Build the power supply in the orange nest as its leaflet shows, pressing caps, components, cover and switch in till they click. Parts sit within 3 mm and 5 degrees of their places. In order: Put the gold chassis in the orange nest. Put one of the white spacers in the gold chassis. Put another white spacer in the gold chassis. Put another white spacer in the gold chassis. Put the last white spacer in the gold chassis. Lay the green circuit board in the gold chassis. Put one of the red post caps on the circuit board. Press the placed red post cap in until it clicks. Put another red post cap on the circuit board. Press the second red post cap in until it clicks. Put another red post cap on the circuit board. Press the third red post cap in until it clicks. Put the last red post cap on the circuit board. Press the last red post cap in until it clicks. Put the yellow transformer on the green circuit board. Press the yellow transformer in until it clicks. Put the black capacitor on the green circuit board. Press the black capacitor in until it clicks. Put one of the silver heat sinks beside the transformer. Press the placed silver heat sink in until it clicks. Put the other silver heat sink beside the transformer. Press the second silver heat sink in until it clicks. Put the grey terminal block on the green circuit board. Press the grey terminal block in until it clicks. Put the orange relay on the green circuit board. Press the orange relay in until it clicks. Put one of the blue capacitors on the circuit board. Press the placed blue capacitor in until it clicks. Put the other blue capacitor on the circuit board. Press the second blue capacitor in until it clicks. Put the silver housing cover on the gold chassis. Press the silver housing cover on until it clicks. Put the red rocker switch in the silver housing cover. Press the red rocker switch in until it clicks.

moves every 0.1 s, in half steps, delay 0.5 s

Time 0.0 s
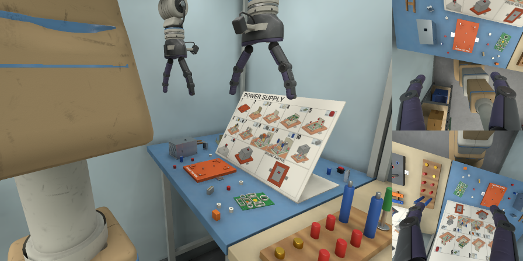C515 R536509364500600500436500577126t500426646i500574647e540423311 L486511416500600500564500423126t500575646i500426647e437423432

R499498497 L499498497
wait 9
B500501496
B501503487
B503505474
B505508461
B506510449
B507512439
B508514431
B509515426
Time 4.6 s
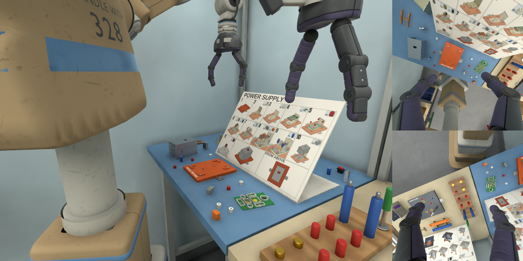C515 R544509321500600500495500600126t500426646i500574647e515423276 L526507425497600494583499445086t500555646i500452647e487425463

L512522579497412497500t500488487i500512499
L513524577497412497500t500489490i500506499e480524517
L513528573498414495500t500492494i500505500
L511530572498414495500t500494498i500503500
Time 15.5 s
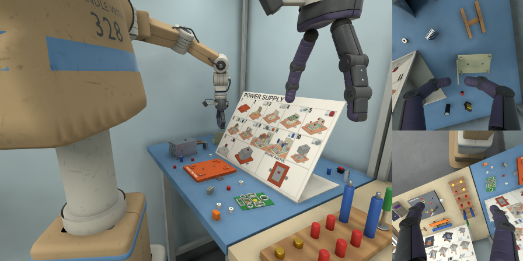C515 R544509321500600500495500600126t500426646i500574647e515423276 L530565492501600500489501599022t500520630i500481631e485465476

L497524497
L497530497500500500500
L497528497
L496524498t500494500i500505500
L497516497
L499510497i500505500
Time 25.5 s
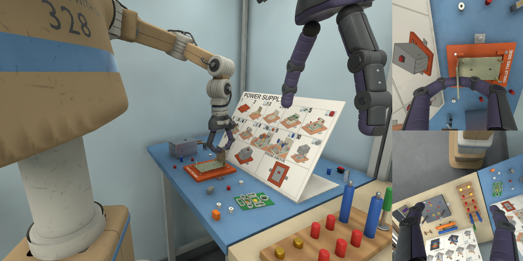C515 R537509308500600500494500600126t500426646i500574647e509423263 L523572428504600502410504456000t500508630i500494631e486474456

hold
hold
Lt500490493i500518487
L497496497t500499500i500501500
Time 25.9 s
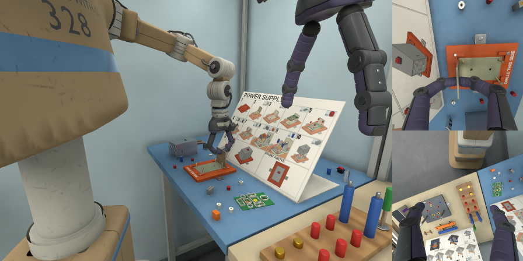C515 R537509308500600500494500600126t500426646i500574647e509423263 L523573428504600502410504456000t500508630i500494631e486474456

Lt500502500i500498500
Lt500504500i500496500
Lt500509500i500491499
Lt500509500i500491499
L498496499t500504500i500494500
Li500498500
L498494499t500498500
L497482497
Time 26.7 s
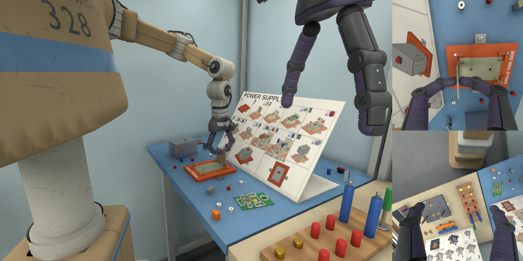C515 R537509308500600500494500600126t500426646i500574647e509423263 L523573428504600502410504456006t500512630i500490631e486474456

L498466495500502500500
L497456477500514500500
L493454456499530502500t500503500i500497500
L489462428501552503500
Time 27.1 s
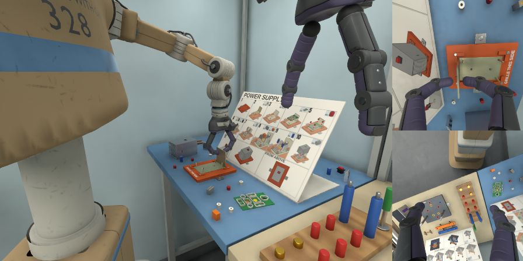C515 R537509308500600500494500600126t500426646i500574647e509423263 L523572428504600502410504456015t500517630i500484631e485474456

L488474406501570503500
L489488398501580503500
L488500400499584502500e555498436
L488510406499584502500e549506434
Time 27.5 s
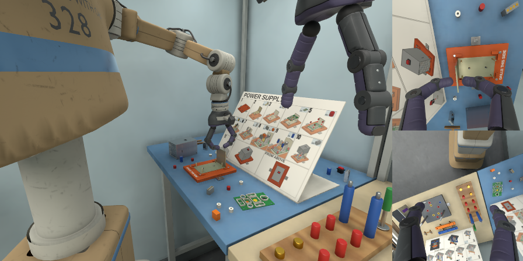C515 R537509308500600500494500600126t500426646i500574647e509423263 L522565424504600501406504465015t500516630i500484631e486471456

L489516408501582503500e545514428
L489522408501582503500e543516423
L487528408501582503500e539518419
L487532408502578501500e534518414
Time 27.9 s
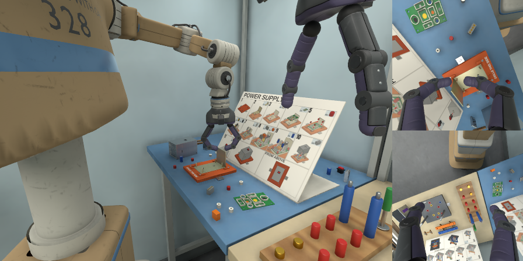C515 R537509308500600500494500600126t500426646i500574647e509423263 L520562406503600500401503513020t500519630i500482631e493470449

L484534409500572500500
L483534426500556500500
L488532447500536500500
L493528471500520500500
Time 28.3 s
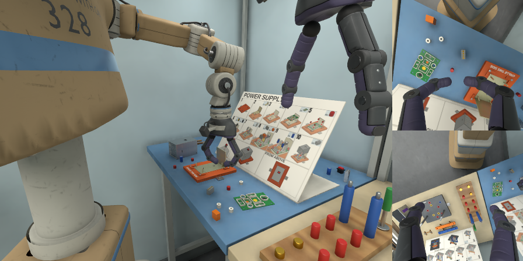C515 R537509308500600500494500600126t500426646i500574647e509423263 L518567387501600500426501568021t500519630i500482631e503472434

L496522490
L497512501
hold
L497498501
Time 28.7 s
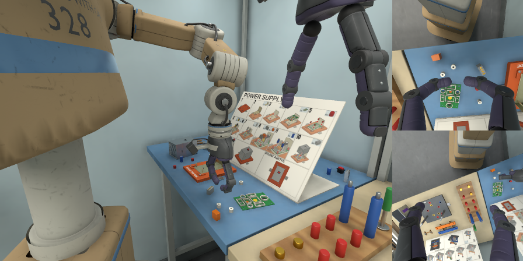C515 R537509308500600500494500600126t500426646i500574647e509423263 L515575369500600501467499594021t500519630i500482631e509478413

hold
hold
hold
hold
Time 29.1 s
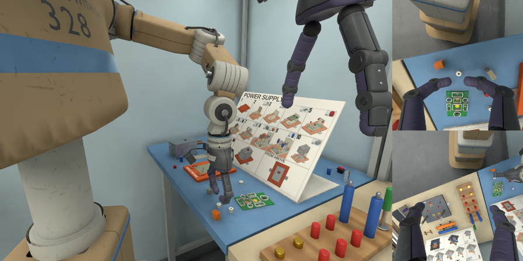C515 R537509308500600500494500600126t500426646i500574647e509423263 L515579367500600500470500596021t500519630i500482631e508480411

L497498501
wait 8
L497502501
L497510501
L497518501
L497522501
L497522501
L498520499t500494500i500505500
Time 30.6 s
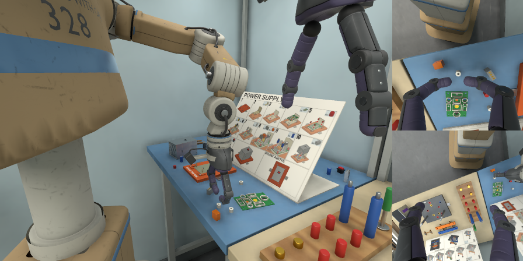C515 R537509308500600500494500600126t500426646i500574647e509423263 L515579368500600500470500595021t500519630i500482631e508481412

L498514499
L498508499t500494500i500505500
L498502499t500496500i500505500
Li500505500
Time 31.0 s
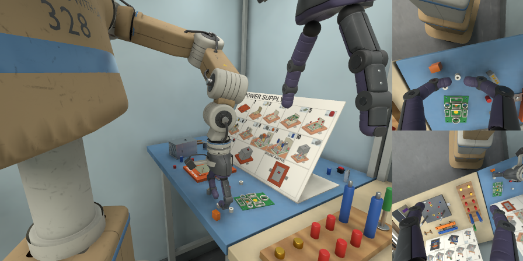C515 R537509308500600500494500600126t500426646i500574647e509423263 L514584368500600500470500595021t500519630i500482631e507484411

Lt500502499i500501499
Lt500500498i500503497
Lt500498497i500506496
Lt500496497i500507496
